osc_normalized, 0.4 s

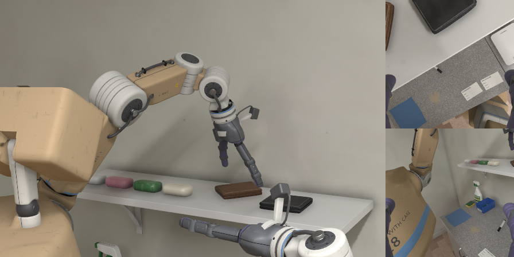R 326 -87 171, -33 94 -7, 91 30 -28, 126, tips 0 -74 146, 0 74 147. L 489 396 124, 28 21 -94, 29 -95 -12, 126, tips 0 75 146, 0 -74 147. Camera 87 -1043 525, 19 96 -19, 98 -21 -6

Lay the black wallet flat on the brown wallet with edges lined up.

[0.002, 0.002, 0.000, 0.000, 0.000, 0.000, -1.00, 0.000, 0.000, 0.000, 0.000, 0.000, 0.000, 0.413, 0.124, -0.096, 0.096, -0.318, 0.207, -1.00, 0.000, 0.000, 0.000, 0.000, 0.000, 0.000]
